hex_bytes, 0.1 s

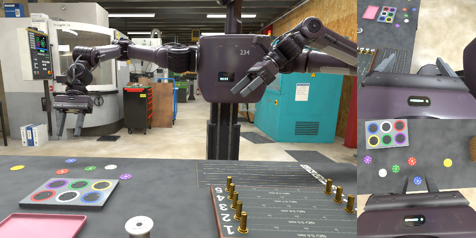R -348 179 696, -3 86 -50, -100 -1 4, 46. L 201 49 748, -73 68 -2, -1 1 100, 110. Camera 277, 0 19 98, 100 -1 0

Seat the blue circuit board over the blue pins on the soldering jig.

7EF81182480080080094C800800800800800800000
